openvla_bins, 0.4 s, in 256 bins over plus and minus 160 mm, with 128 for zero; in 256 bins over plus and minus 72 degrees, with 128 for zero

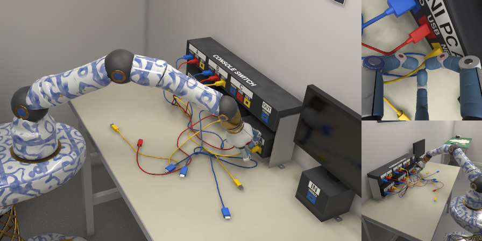R 226 100 1482, 38 55 75, 81 19 -55, 13, tips 0 -15 132, 12 7 131, -12 8 132. Base. Camera 909, 7 -84 -53

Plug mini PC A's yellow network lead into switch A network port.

99 113 94 126 138 135 34 128 129 128 128 128 128 128 128 127 128 128 128
